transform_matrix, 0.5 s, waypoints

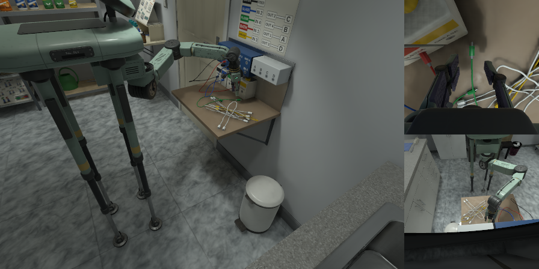R 810 -36 878, 23 -1 -97, -41 -91 -9, 48. Base. Camera -9 -960 1495, 41 66 -63, 86 -51 2
matrix: 0.881 -0.413 0.232 0.810 -0.423 -0.906 -0.007 -0.036 0.213 -0.092 -0.973 0.878; gripper: 0.048
base: 0.000 0.000 0.000

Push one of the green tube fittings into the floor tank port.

matrix: 0.878 -0.412 0.243 0.814 -0.422 -0.907 -0.012 -0.035 0.226 -0.092 -0.970 0.850; gripper: 0.024
